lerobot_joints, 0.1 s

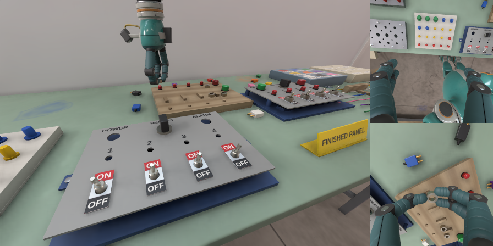R joints 94 30 -70 58 86 -89 72, 588 -72 69, 1 0 -100, 91 -42 1, 12, tips 0 -16 129, 12 13 130, -12 15 131. L joints 16 138 24 103 -37 99 -59, 306 315 391, 0 0 -100, 0 -100 0, 126, tips 0 75 145, 12 -74 147, -12 -74 147. Torso joints 471. Base. Head -18 33. Camera 192 -27 182, 80 -26 -55, -30 -95 0
{"right_j1.pos": 94.4, "right_j2.pos": 30.0, "right_j3.pos": -70.4, "right_j4.pos": 58.1, "right_j5.pos": 86.0, "right_j6.pos": -89.5, "right_j7.pos": 71.6, "right_grip.pos": 10, "right_thumb_x.pos": 0.0, "right_thumb_y.pos": -15.7, "right_thumb_z.pos": 128.9, "right_index_x.pos": 11.5, "right_index_y.pos": 13.1, "right_index_z.pos": 129.9, "right_middle_x.pos": -11.5, "right_middle_y.pos": 14.6, "right_middle_z.pos": 130.9, "left_j1.pos": 15.6, "left_j2.pos": 137.6, "left_j3.pos": 24.2, "left_j4.pos": 103.0, "left_j5.pos": -36.9, "left_j6.pos": 99.2, "left_j7.pos": -58.6, "left_grip.pos": 100, "left_thumb_x.pos": 0.0, "left_thumb_y.pos": 75.1, "left_thumb_z.pos": 145.4, "left_index_x.pos": 11.5, "left_index_y.pos": -74.1, "left_index_z.pos": 146.5, "left_middle_x.pos": -11.5, "left_middle_y.pos": -74.1, "left_middle_z.pos": 146.5, "t1.pos": 471.4, "forward.pos": 0.0, "left.pos": 0.0, "turn_left.pos": 0.0, "pan.pos": -17.7, "tilt.pos": 33.0}

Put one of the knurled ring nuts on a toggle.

{"right_j1.pos": 96.6, "right_j2.pos": 31.4, "right_j3.pos": -68.8, "right_j4.pos": 60.2, "right_j5.pos": 87.1, "right_j6.pos": -92.6, "right_j7.pos": 68.0, "right_grip.pos": 0, "right_thumb_x.pos": 0.0, "right_thumb_y.pos": -13.0, "right_thumb_z.pos": 127.9, "right_index_x.pos": 11.5, "right_index_y.pos": 11.3, "right_index_z.pos": 129.0, "right_middle_x.pos": -11.5, "right_middle_y.pos": 10.8, "right_middle_z.pos": 129.5, "left_j1.pos": 15.6, "left_j2.pos": 137.6, "left_j3.pos": 24.2, "left_j4.pos": 103.0, "left_j5.pos": -36.9, "left_j6.pos": 99.2, "left_j7.pos": -58.6, "left_grip.pos": 100, "left_thumb_x.pos": 0.0, "left_thumb_y.pos": 75.1, "left_thumb_z.pos": 145.4, "left_index_x.pos": 11.5, "left_index_y.pos": -74.1, "left_index_z.pos": 146.5, "left_middle_x.pos": -11.5, "left_middle_y.pos": -74.1, "left_middle_z.pos": 146.5, "t1.pos": 471.5, "forward.pos": 0.0, "left.pos": 0.0, "turn_left.pos": 0.0, "pan.pos": -17.7, "tilt.pos": 32.9}
